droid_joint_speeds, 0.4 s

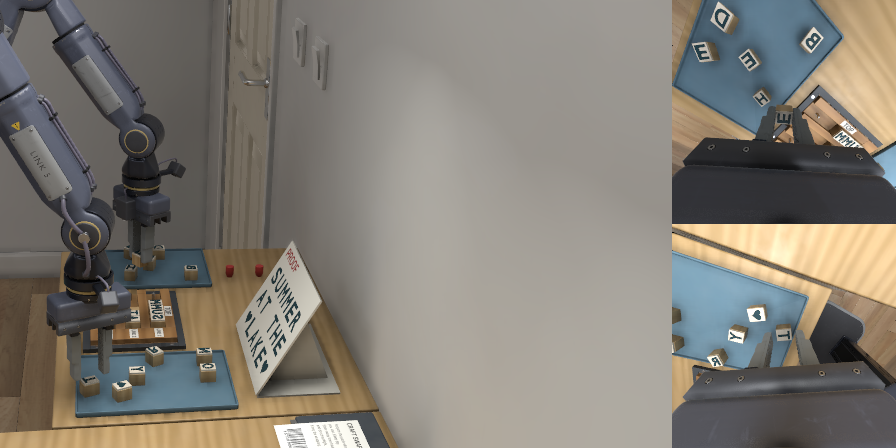R joints -35 44 -35 115 7 30 60, 410 -151 49, 0 0 -100, -85 -53 0, 33. L joints -9 34 -18 109 -17 37 52, 436 244 70, 0 0 -100, 70 -72 0, 23. Torso joints 497. Base. Camera 644 -1494 796, 8 93 -35, 100 -6 8

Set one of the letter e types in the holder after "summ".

[0.00, 0.00, 0.00, 0.00, 0.00, 0.00, 0.00, 0.70, -0.63, 0.39, -0.36, -0.26, 0.56, 0.07, 1.69, 1.00, 0.000, 0.000, 0.000, 0.000]
